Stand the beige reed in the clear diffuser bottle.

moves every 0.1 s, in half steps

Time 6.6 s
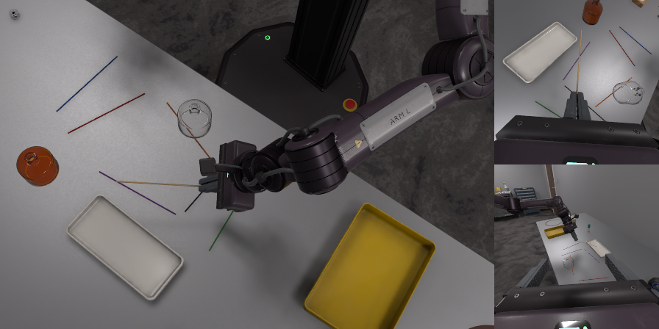C568 R438667422543537418413493451110e440657548 L486726332445582513502485599002e586671362

L500418521521486505500
L499420528521486505500e508476489
L496422534518486504500e515468485
L496428543518486504500e520466487
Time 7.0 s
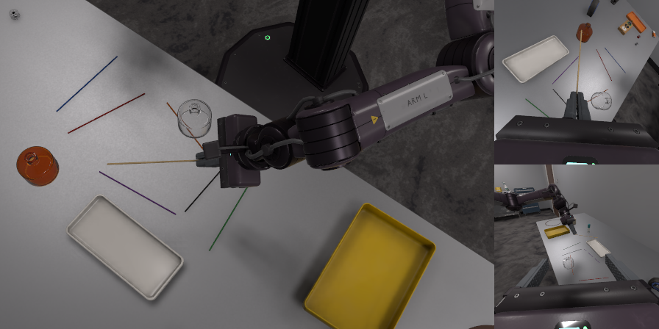C568 R438667422543537418413493451110e440657547 L485709338440578518492472595002e590666360

L497434549520486503500e522468490
L497448549517488502500e520474494
L498466542513490502500e516482496
L500482525e508490498
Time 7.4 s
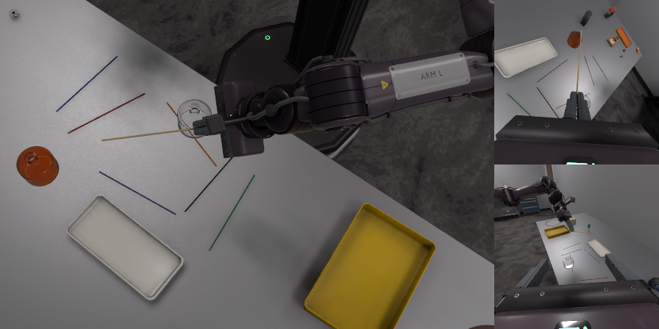C568 R438667422543537418413493451110e440657547 L484700348437575521484461591002e595660358

L500494509503500501500
L501500502
hold
hold
hold
